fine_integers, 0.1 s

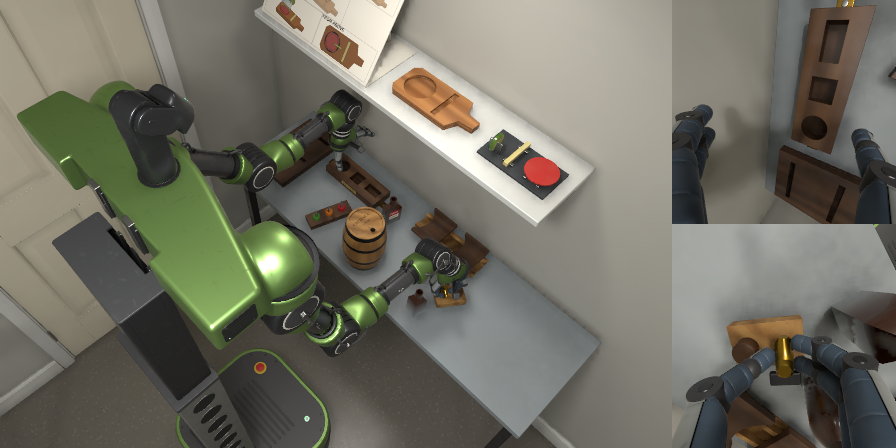R 600 -291 69, 0 1 -100, -80 60 0, 15, tips 0 -17 145, 12 15 146, -12 15 147. L 727 220 163, 48 0 -88, -88 0 -48, 126, tips 0 75 145, 12 -74 147, -12 -74 147. Base. Camera -165 -621 1617, 38 39 -84, 72 -69 0
60008,-29082,6917,-14005,28096,76,1467,0,-1660,14546,1152,1487,14645,-1151,1548,14677,72733,22042,16268,-19421,19433,-4938,12610,0,7519,14543,1151,-7410,14652,-1151,-7410,14652,0,0,0

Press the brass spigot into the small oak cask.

60007,-29074,6913,-14004,28096,77,1441,0,-1819,14527,1151,987,14645,-1151,1593,14750,72747,22058,16257,-19415,19426,-4949,12610,0,7519,14543,1152,-7410,14652,-1152,-7410,14652,0,0,0
